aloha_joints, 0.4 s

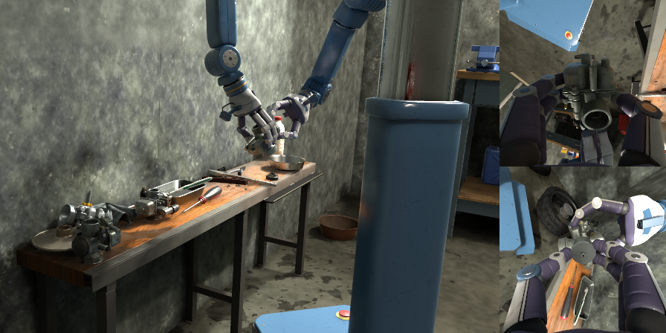R joints 73 -13 48 57 -74 -126, 412 72 249, -53 74 -41, 19 58 80, 28, tips 0 -23 145, 12 22 147, -12 21 146. L joints 95 2 107 -75 30 -87, 366 121 220, -4 -49 -87, 91 34 -24, 52, tips 0 43 145, 12 -28 147, -12 -24 146. Torso joints 785. Camera -862 554 460, 93 -30 -23, -30 -95 5
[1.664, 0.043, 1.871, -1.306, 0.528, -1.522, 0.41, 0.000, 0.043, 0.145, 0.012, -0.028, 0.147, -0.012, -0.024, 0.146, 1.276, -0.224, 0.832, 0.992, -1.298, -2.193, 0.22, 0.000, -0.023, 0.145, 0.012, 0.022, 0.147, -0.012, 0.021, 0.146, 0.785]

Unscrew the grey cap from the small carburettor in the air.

[1.665, 0.074, 1.879, -1.288, 0.519, -1.519, 0.30, 0.000, 0.013, 0.138, 0.012, -0.003, 0.138, -0.012, -0.004, 0.140, 1.301, -0.175, 0.839, 0.996, -1.366, -2.201, 0.10, 0.000, 0.004, 0.133, 0.012, 0.001, 0.138, -0.012, 0.001, 0.138, 0.785]
